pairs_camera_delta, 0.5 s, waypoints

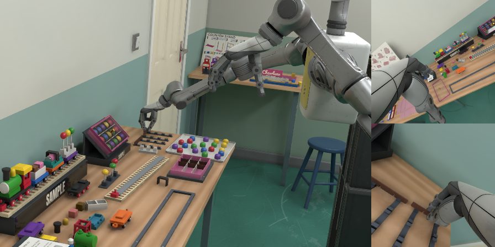R -183 25 2574, -14 95 29, -96 -20 19, 0, tips 17 43 135, 26 57 136, 7 58 135, -11 44 70. L 133 -89 1387, -8 96 28, 99 12 -11, 104, tips 9 10 133, 25 -112 135, 6 -113 135, -11 -113 131. Base. Camera 802, 8 -96 -28

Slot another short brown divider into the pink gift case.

R: position x=+18 y=-54 z=-42 rotation rx=+0.5 ry=-5.0 rz=-1.3 grip=+1 thumb thumb_x=+1 thumb_y=+17 thumb_z=-6 index index_x=-3 index_y=-10 index_z=-4 middle middle_x=+0 middle_y=-8 middle_z=-4 ring ring_x=+0 ring_y=+1 ring_z=-6 | L: position x=+0 y=+0 z=+0 rotation rx=+0.0 ry=+0.0 rz=+0.1 | base forward=+0 left=+0 turn_left=+0.0
